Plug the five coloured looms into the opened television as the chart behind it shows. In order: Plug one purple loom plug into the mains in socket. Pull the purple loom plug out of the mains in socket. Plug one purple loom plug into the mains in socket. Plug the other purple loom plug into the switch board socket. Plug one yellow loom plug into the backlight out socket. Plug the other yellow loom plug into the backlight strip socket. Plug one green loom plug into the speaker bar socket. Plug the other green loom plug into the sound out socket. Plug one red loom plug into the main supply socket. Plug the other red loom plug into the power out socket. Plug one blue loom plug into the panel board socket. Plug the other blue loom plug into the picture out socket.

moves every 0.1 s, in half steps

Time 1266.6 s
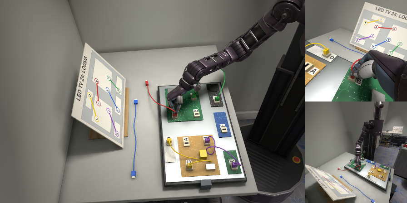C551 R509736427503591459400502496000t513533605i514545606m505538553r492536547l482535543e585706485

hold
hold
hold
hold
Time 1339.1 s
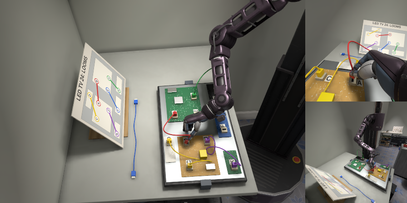C551 R520733392475582449404484521000t514533605i515543605m506538553r491536547l482535542e560675470

R498494487533500487500e573560472
R497500495534500485500t500513496e588564458
R494502498533500487500t501515495i503486494e565542444
R493504494534500485500t501517494i503485493r500500499e538522436
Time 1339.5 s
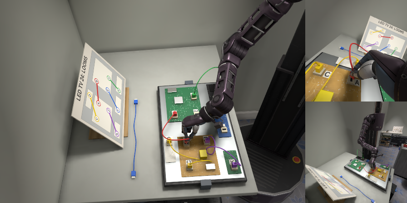C551 R519733390484594469402490518000t513533605i514543605m506538553r491536548l481535543e574685463

R495502490533502489500t501518493i503483492l501501499e519508437
R500500492521512498500t500512496i502488495e523506444
R505498497510524509500e535510452
R506498500502530515500e542512456
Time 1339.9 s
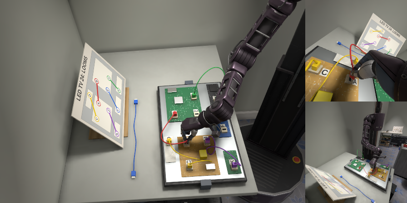C551 R518734390485598485404489525000t513534605i514543606m506538553r491536547l482535543e579687451

R506500500501530517500t501512496l500500501e541508454
R505500497501530517500t500511496e537504453
R505500497501530517500t500512496e534500450
R505502497501530517500t500511496e530496449
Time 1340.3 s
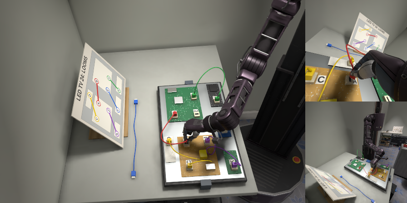C551 R519734390472595490413479544000t513534605i514543606m506538553r491536547l481535543e587688441

R505500497501530517500
R507500498502530515500r500500501e516484446
R505500497502530515500i502488496
R505502497502530515500
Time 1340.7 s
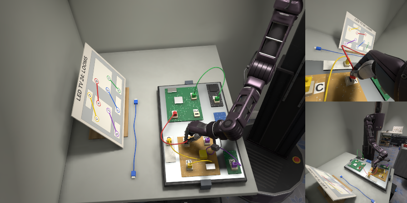C551 R519734389460592498427470561000t513533605i514543606m506538553r491536548l481535543e591685431

R502500499503530518500e499472441
R502500501503530518500
R507500498502528515500t500513496i502488495
R505498497t500512497i502489496r500500499
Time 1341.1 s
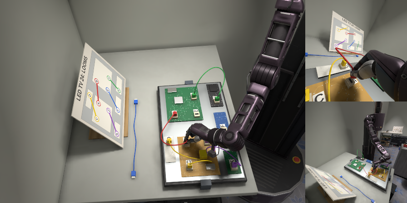C551 R519734390450586509446461574000t513533605i514543605m506538553r491536548l481535543e589679419

R506500495499506502500t500512496
hold
hold
hold
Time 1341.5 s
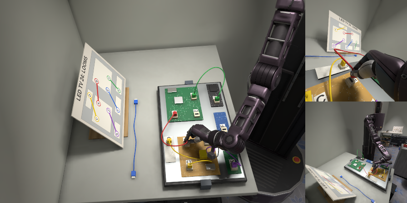C551 R519735389450586510448461576000t513533605i514543605m506538553r491536547l481535543e588676416

hold
hold
hold
R503498503
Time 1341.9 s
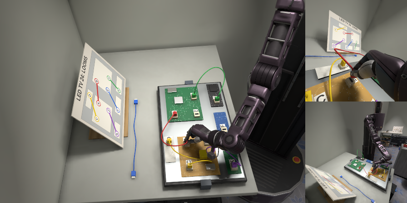C551 R519735389450586510448461576000t513533605i514543605m506538553r491536547l481535543e588676416

hold
hold
hold
hold
Ri502488495
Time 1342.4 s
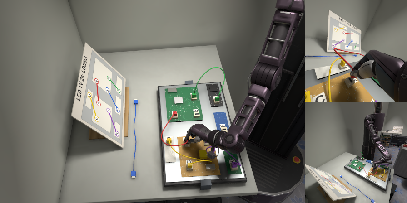C551 R519735390450586510448461576000t513533605i514543605m506538553r491536547l481535543e589677417

hold
hold
hold
Rl500500499
